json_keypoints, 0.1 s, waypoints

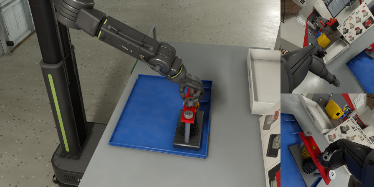R 596 -444 167, 1 0 -100, 92 39 0, 18, tips 13 24 104, 20 55 105, 5 55 105, -8 36 47, -18 35 43. L 500 -102 486, 0 0 -100, -100 0 0, 81, tips 13 10 103, 18 -89 104, 3 -90 105, -11 -90 102, -24 -88 86. Base. Camera 644 -1302 797, -20 79 -58, 98 22 -4
{"right": {"points": [595.0, -444.1, 286.5, 578.0, -451.8, 166.4, 613.2, -436.8, 166.6], "thumb": [12.6, 24.4, 103.9], "index": [20.4, 55.1, 105.0], "middle": [4.9, 55.4, 104.7], "ring": [-8.2, 36.0, 47.1], "little": [-18.5, 35.3, 43.2]}, "left": {"points": [500.7, -102.0, 605.9, 450.1, -101.8, 486.0, 550.7, -101.8, 485.8], "thumb": [12.7, 10.3, 103.3], "index": [17.7, -89.0, 104.3], "middle": [3.3, -89.5, 105.2], "ring": [-10.5, -90.1, 102.1], "little": [-23.7, -87.9, 85.7]}, "base": [0.0, 0.0, 0.000]}

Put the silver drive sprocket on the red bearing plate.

{"right": {"points": [594.6, -443.1, 279.3, 583.9, -448.2, 159.2, 606.0, -439.0, 159.3], "thumb": [13.4, 37.3, 99.9], "index": [19.2, 47.3, 102.9], "middle": [5.3, 48.9, 102.3], "ring": [-8.2, 36.2, 46.9], "little": [-17.7, 33.8, 44.8]}, "left": {"points": [500.3, -102.3, 605.9, 449.9, -102.2, 485.9, 550.5, -102.2, 485.8]}, "base": [-0.1, -0.2, 0.000]}
